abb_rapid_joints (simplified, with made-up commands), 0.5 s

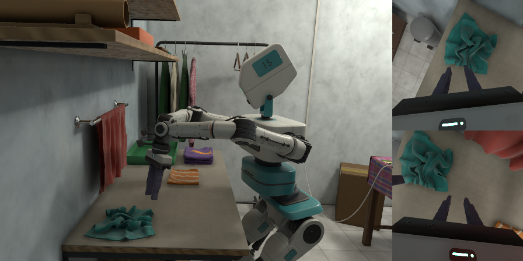R joints 104 7 -97 62 -86 85 57, 596 -28 858, 21 -1 -98, -4 -100 0, 40. L joints 112 17 -115 61 -74 78 57, 634 166 859, 20 7 -98, 31 -95 0, 40. Torso joints 203. Base. Camera 795 1284 1349, -28 -94 -20, -96 28 3
T_ROB_R: MoveAbsJ [103.6,7.0,-97.1,62.0,-85.6,84.9,56.8], v10, fine, tool0;
T_ROB_R: g_MoveTo 40.1;
T_ROB_L: MoveAbsJ [111.5,17.4,-115.2,60.8,-73.5,78.3,57.0], v10, fine, tool0;
T_ROB_L: g_MoveTo 39.6;
Set_torso [202.6];
Set_base [0.0,0.0,0.0];

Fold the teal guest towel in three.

T_ROB_R: MoveAbsJ [103.6,7.3,-97.1,62.3,-85.7,84.8,56.8], v150, fine, tool0;
T_ROB_L: MoveAbsJ [111.4,17.0,-115.2,60.3,-73.4,78.4,57.0], v150, fine, tool0;
Set_base [0.0,0.0,5.9];
